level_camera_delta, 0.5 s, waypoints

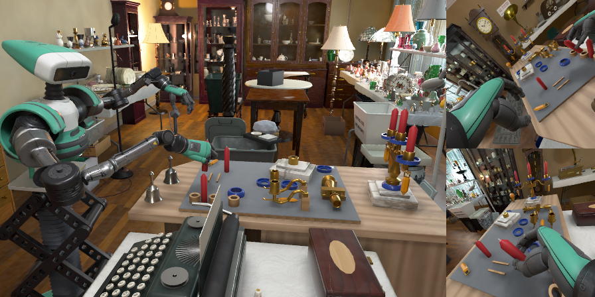R -63 439 1222, 15 64 76, 98 -2 -18, 18, tips 15 29 124, 23 62 125, 6 62 125, -10 43 56, -22 42 51. L -180 347 1550, 25 97 -8, -92 26 29, 41, tips 15 -19 125, 24 -74 126, 6 -75 125, -10 -40 66, -22 -39 60. Base. Camera 609, 0 32 95, 100 0 0

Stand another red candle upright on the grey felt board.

R584545613543511492485t501513496i499494498m500493497r500500500l501499501 L500500500500500500501t500500500r500500500l501500500 B500500500
